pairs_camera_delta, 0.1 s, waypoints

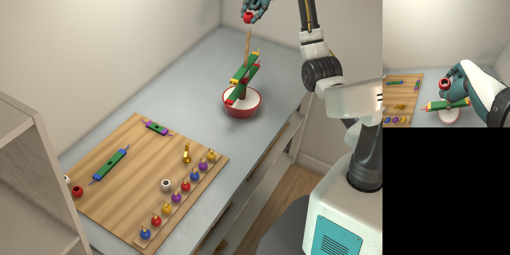R 192 -371 1312, -49 82 29, -61 -56 57, 19, tips 14 23 124, 15 68 125, 7 45 63, -10 43 56, -22 42 51. Base. Camera 1074, 0 -71 -70

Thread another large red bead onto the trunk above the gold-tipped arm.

position x=+3 y=-1 z=+2 rotation rx=-0.1 ry=+0.0 rz=+0.1 grip=-15 thumb thumb_x=+1 thumb_y=+18 thumb_z=-4 index index_x=+3 index_y=-18 index_z=-5 middle middle_x=+0 middle_y=+0 middle_z=+1 ring ring_x=+0 ring_y=-1 ring_z=+0 little little_x=+1 little_y=-1 little_z=+1
